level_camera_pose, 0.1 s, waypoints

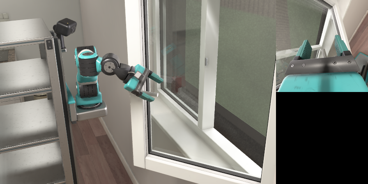R 42 469 1145, 83 56 0, -45 67 -59, 70. Camera 951, -2 38 92, 100 4 0
R510617536583556500455567441070

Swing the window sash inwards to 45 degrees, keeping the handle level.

done
